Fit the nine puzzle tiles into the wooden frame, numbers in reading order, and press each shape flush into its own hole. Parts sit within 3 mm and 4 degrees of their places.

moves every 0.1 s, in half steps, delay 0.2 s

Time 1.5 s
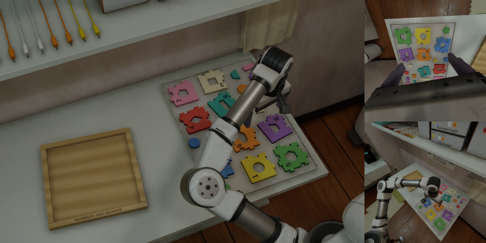C556 R556790448500600499416500446110e509757376

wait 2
R503500499
R504500500 B501501500
R505500498 B502502500
R505500498 B503502501
R508500498 B503503501
R512500500 B503503500
R513500498 B504504500
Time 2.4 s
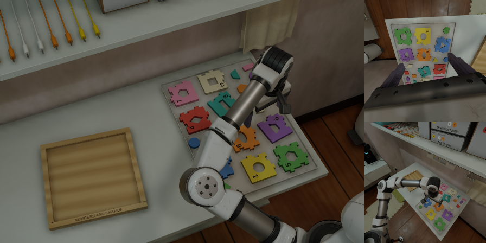C556 R556790448501600499416500446110e509756377

R513500498 B504504501
R513500498 B505505501
R515500497 B506505501
R518500496 B506505501
R520500497500502500500 B506506501
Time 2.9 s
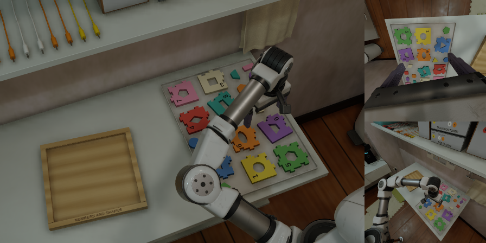C556 R556790448500600499416500446110e506756378

R523500496 B507506501
R523500497 B508507501
R523502497 B508507501
R524500495 B508508501
R526498494 B508508502
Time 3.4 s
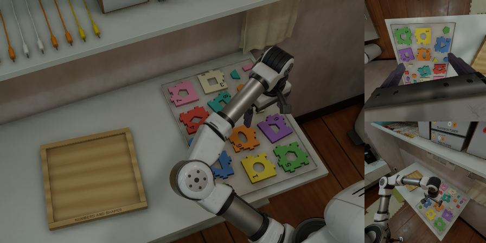C556 R556790449500600500416500446110e503755381

R528500495 B509509502
R528502495 B510509502
R528500495 B510509501
R531500494500502500500 B510509501
R533500494 B511510502
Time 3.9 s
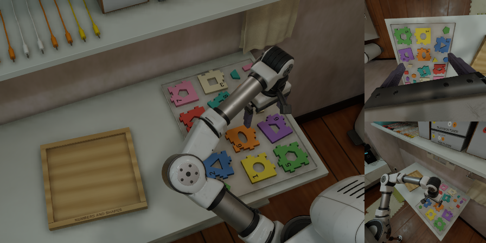C556 R556790448500600500416500446110e498753384

R533500494 B511510502
R532500495 B511511502
R533500494 B511511502
R534500492 B512511502
R536500493499502497500 B512511502
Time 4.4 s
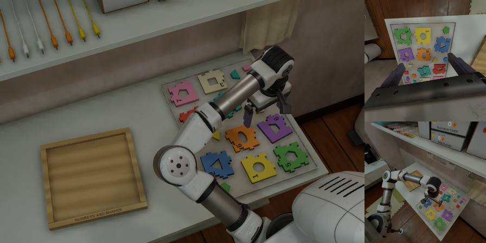C556 R556790449500600500416500446110e493751388

R538500494 B512511502
R536500493 B513511502
R536500493 B513512502
R536502493 B513512502
R537500492500502500500 B513512502
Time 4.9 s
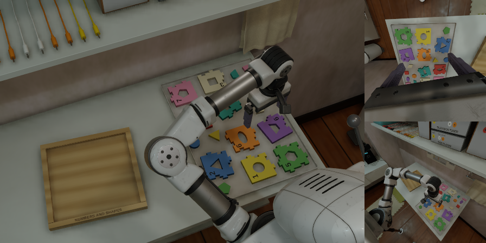C556 R556789448501600499416500446110e487749394

R539500493e521484512 B513512502
R539500493 B513512502
R539500493 B513512502
R539500493 B513512502
R539500493500502500500 B513512502
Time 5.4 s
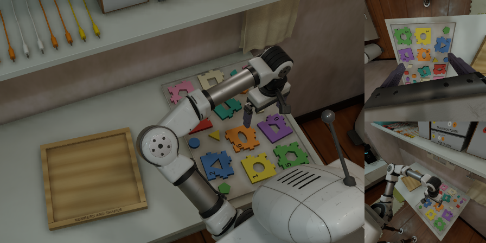C556 R556790448500600499416500446110e482746399

R539498493 B513512502
R539500493 B513512502
R536500494 B513512502
R536500494 B512512502
R537500492 B512512502
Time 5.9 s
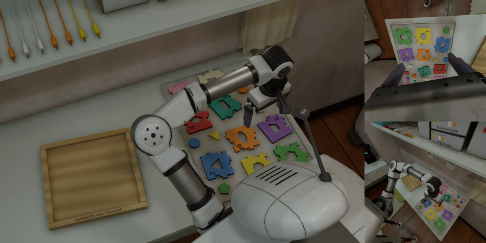C556 R556790448500600499416500446110e478743405

R537500492 B512512502
R536500494500502500500 B513511502
R536500494e522502521 B513511502
R537500492e521506523 B512511502
R535500493e521504520 B511511502
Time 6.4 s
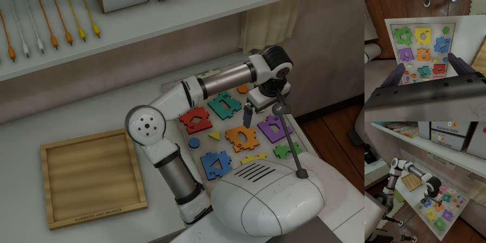C556 R556790449500600499416500446110e475741412

R532500494e520500517 B511510502
R532500494501502498500e520500517 B511510502
R532500494e520502517 B511510502
R532500494e523502517 B511510502
R531500496e523502517 B510510502
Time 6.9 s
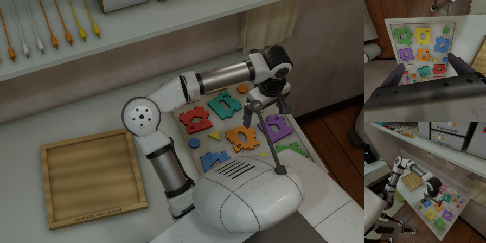C556 R556790448500600499416500446110e472742417

R529500495e522500514 B510509501
R528500494e520500513 B509509501
R527500495e520500513 B509508501
R524500496e520502513 B509508502
R524500496 B508507502
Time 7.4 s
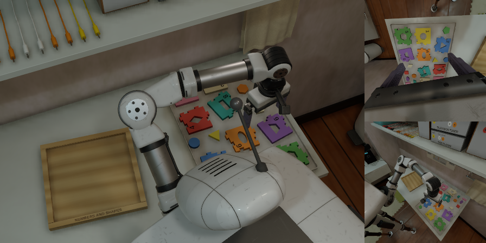C556 R556790448500600500416500446110e470742422

R522500495500502500500 B508507501
R522498495 B507507501
R521500497 B507507501
R518500497 B506506501
R517500496 B506505501
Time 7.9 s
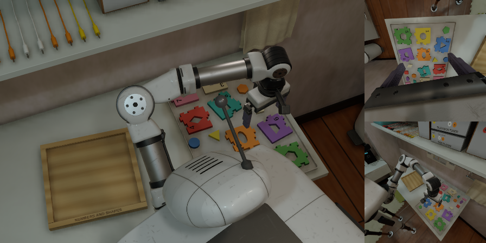C556 R556790448500600500416500446110e469742425

R517500496 B505505501
R514500497 B505504501
R511500498 B504504501
R511500498 B504503500
R510500499 B503503500
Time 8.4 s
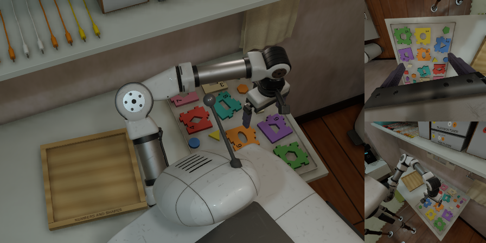C556 R555790448500600500416500445110e468741427

R507500500 B503502500
R506500499 B502502501
R504500498
R503500499 B501501500
R503500499
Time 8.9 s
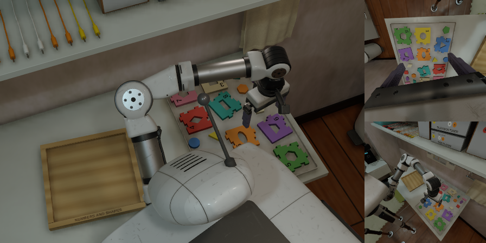C556 R555790449500600500416500445110e468741428

hold
hold
hold
R500508500500490500490e499512509
R501516498500478500500e498526518
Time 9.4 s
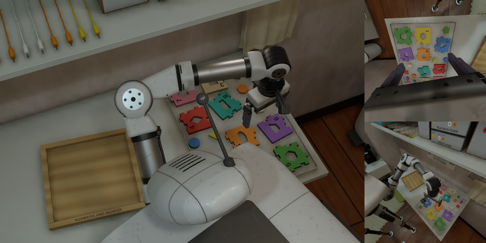C556 R555790449500600500416500445110e468741429

R503526499500466500500e498536525
R503534499500456500500e499546531
R504542498500444500500e499556535
R504546498500436500500e498566537
R504550498501430498500e500556529
